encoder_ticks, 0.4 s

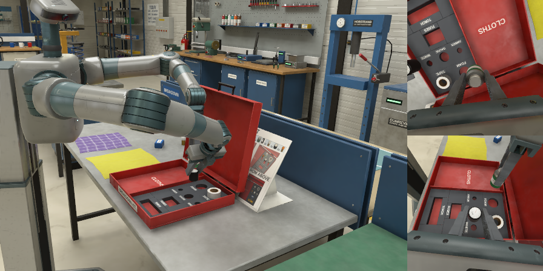R joints 98 48 -119 100 -44 51 -82, 550 -163 974, -20 63 -75, 95 31 0, 35. L joints 96 15 -107 98 -85 74 -90, 574 5 961, -1 0 -100, -16 99 0, 47. Torso joints 763. Base. Camera 377 -1386 1513, 16 94 -31, 99 -16 2
3161,2599,698,3190,1552,2633,1118,35,3143,2222,828,3162,1076,2887,1024,47,763,0,0,2048

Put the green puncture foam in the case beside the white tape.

3161,2599,697,3191,1551,2632,1119,30,3077,2144,806,3037,1042,2851,979,43,763,0,0,2048
